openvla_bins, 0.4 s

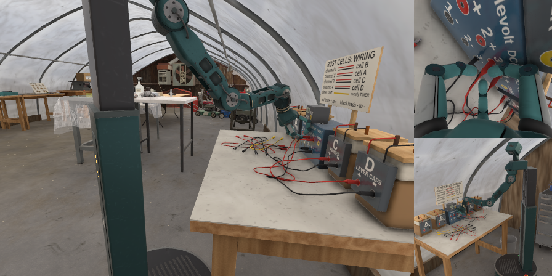R 447 -5 961, 61 79 -5, 22 -23 -95, 23, tips 0 -21 137, 16 9 136, -17 10 136. Base. Camera 327, 2 -97 -25

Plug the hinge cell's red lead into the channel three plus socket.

121 115 128 127 126 128 44 128 129 128 129 129 129 128 128 128 128 128 128
